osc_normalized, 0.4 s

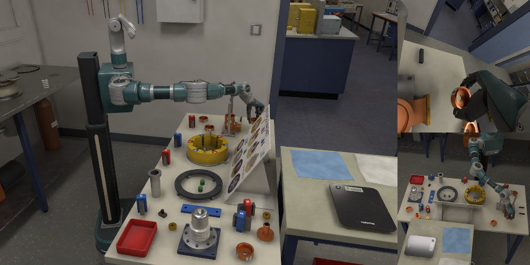R 758 -24 876, 7 -16 -98, 86 50 -2, 51, tips 16 12 124, 24 77 125, 7 79 126, -10 43 56, -22 42 51. Base. Camera 220 -1532 1601, 13 88 -46, 99 -14 0

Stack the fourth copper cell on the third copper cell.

[-0.094, 0.012, 0.198, -0.008, -0.005, -0.323, 0.24, 0.000, 0.000, 0.000, 0.000, 0.000, 0.000, 0.000, 0.000, 0.000, 0.000, 0.000, 0.000, 0.000, 0.000, 0.000, 0.000, 0.000, 0.000]
